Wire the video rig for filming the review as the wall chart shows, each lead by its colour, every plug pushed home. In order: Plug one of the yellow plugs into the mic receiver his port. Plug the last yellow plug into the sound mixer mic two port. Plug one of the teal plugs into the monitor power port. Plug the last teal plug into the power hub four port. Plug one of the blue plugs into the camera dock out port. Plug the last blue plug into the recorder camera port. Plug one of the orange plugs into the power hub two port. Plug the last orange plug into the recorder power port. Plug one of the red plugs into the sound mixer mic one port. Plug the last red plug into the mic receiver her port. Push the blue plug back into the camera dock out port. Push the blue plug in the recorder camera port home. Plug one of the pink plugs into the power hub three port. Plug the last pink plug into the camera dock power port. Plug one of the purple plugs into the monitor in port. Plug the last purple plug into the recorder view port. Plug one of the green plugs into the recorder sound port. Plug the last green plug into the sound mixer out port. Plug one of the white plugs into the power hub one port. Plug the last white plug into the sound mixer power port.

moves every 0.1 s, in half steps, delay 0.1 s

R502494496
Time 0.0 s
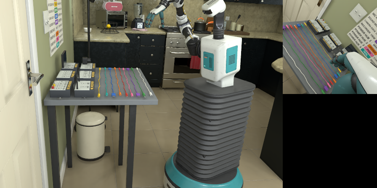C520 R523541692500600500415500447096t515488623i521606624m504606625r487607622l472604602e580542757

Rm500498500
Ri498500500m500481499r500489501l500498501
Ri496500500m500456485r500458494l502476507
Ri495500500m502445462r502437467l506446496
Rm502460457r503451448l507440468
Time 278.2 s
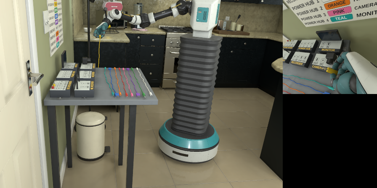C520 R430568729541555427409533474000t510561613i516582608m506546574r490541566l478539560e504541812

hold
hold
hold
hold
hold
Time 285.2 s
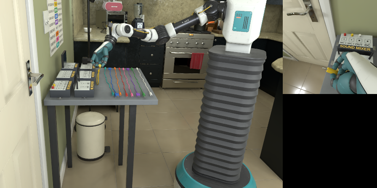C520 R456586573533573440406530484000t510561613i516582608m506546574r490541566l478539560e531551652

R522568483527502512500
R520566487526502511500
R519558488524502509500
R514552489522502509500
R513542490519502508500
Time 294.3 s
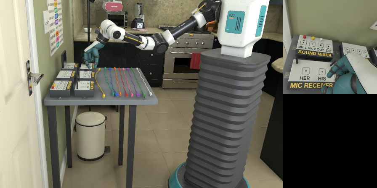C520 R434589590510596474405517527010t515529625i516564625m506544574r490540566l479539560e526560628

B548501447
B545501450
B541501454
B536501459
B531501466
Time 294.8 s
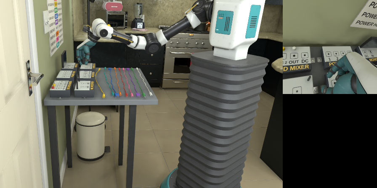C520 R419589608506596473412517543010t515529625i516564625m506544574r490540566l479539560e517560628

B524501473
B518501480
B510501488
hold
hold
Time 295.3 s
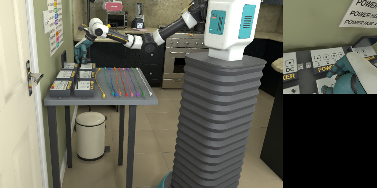C520 R414589616504596473415517550010t515529625i516564625m506544574r490540566l479539560e512560630

hold
hold
hold
hold
hold
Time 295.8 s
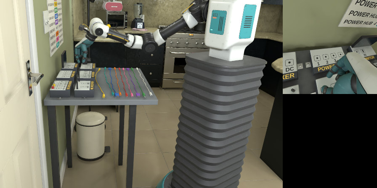C520 R415589616504596472415517550010t515529625i516564625m506544574r490540566l479539560e512560629

R504496499
hold
hold
hold
R516498485495494504500
R531500471489488506500
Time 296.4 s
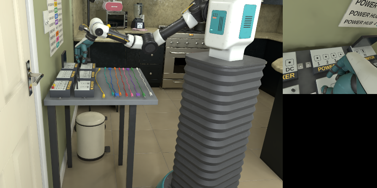C520 R415589616504596473415517550010t515529625i516564625m506544574r490540566l479539560e512560629

R549502458482482509500
R559502448478478511500
R567506439476474511500
R571506434474472512500
R572508433472472513500
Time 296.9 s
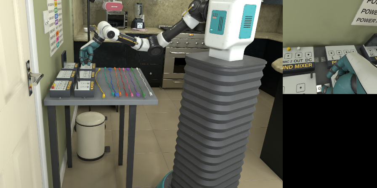C520 R426591605501592460407516534010t515529625i515564625m506544574r490540566l479539560e522566642

R571508431472470513500
R569508433471470512500
R570506430471470512500
R571510431472472513500
R568516431472472513500
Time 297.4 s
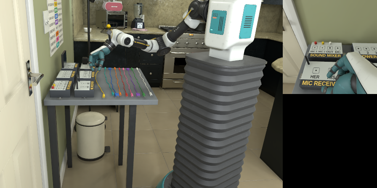C520 R443593588504581441401510507010t515529625i515564625m506544574r490540566l479539560e534568656

R561536439474474512500
R550558447477478510500
R535578466486486505500
R518582481492494503500
R507570492
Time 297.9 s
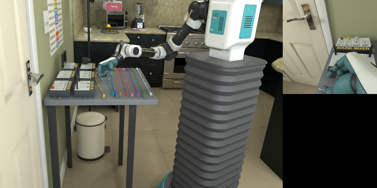C520 R456604574510569428401501486010t515529625i515564625m506544574r490540566l479539560e545576654

R503552498
R502528499
hold
hold
hold
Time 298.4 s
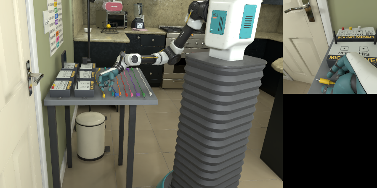C520 R457615573510568427401500486010t515529625i515564625m506544574r490540566l479539560e549580649

hold
hold
R499496498
hold
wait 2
R497504492
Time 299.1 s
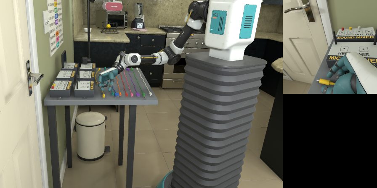C520 R457615573510568427401500486010t515529625i515564625m506544574r490540566l479539560e548580649

R494512485
R492518479500498500500
R493518480
R495514486
R500510493
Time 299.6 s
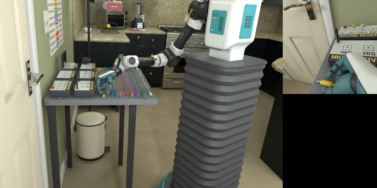C520 R455619570511568427401500485010t515529625i515564625m506544574r490540566l479539560e547582644

R500508497
R502506499
R502508499
R502508499
Rt499500499
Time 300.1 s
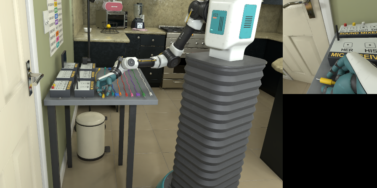C520 R455622569511568427401500485010t516529625i515564625m506544574r490540566l479539560e547583642

R503504498
hold
R503504498502500499500t497499500
Rt498500500
Rt499505499i500496499m500500499r500500499l500500499
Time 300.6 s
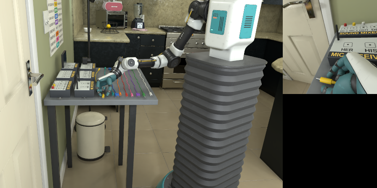C520 R455622569511568428401499485010t517529624i516564625m506544574r490540566l479539560e548583641

Rt499510498i501491498m500500497r500500497l500500497
Rt499512497i501489497
R502502499t499510497m500500497r500500497l501500497
Ri501493498m500500497r500500497
R503500500m500500497r500500497l501500498
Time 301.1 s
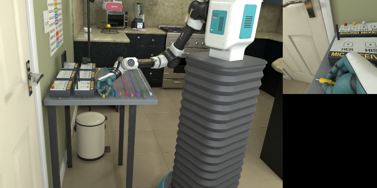C520 R455622569511568428401500485000t517536623i516558624m506544571r490540563l479539556e547583641

R503496500t499508498m500500497r500500497l500500498
R502490499i501492498m500500497r500500497l500500498
R502486499t499506498i501494498m500500497l500500498
R502482499t499503499i500497499m500500497r500501497l500501498
R502480499t499502500i500498500r499501499
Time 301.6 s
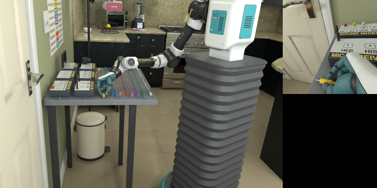C520 R455621569511568428401500485000t516536623i516558624m507544566r491540559l479539553e547583642

R502480499r499502500l500501500
Rm500500501
Rt500504499i500496499
hold
hold
R499472498498498504500
